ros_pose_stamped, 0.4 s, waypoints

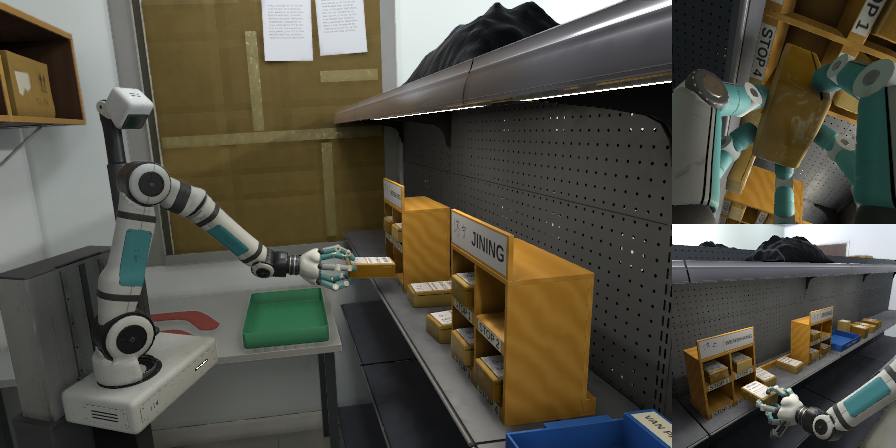R 492 444 72, 91 39 -15, 35 -49 80, 55, tips 0 -32 146, 45 -14 146, 18 25 146, -25 35 146, -30 -10 146. Base. Camera 867 -784 479, -31 93 -21, 95 30 -6
pose: {position: {x: 0.4919, y: 0.4444, z: 0.0719}, orientation: {x: 0.594, y: 0.474, z: 0.628, w: 0.171}}
gripper: {position: 0.0547}
thumb: {thumb_x: 0.0000, thumb_y: -0.0315, thumb_z: 0.1456}
index: {index_x: 0.0452, index_y: -0.0143, index_z: 0.1461}
middle: {middle_x: 0.0182, middle_y: 0.0249, middle_z: 0.1459}
ring: {ring_x: -0.0255, ring_y: 0.0354, ring_z: 0.1458}
little: {little_x: -0.0298, little_y: -0.0099, little_z: 0.1455}
base: {forward: 0.0000, left: 0.0000, turn_left: 0.000}

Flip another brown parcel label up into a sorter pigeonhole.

pose: {position: {x: 0.4977, y: 0.4491, z: 0.0738}, orientation: {x: 0.596, y: 0.486, z: 0.619, w: 0.157}}
gripper: {position: 0.0397}
thumb: {thumb_x: 0.0000, thumb_y: -0.0215, thumb_z: 0.1426}
index: {index_x: 0.0271, index_y: -0.0068, index_z: 0.1411}
middle: {middle_x: 0.0086, middle_y: 0.0123, middle_z: 0.1390}
ring: {ring_x: -0.0126, ring_y: 0.0202, ring_z: 0.1398}
little: {little_x: -0.0178, little_y: -0.0029, little_z: 0.1405}
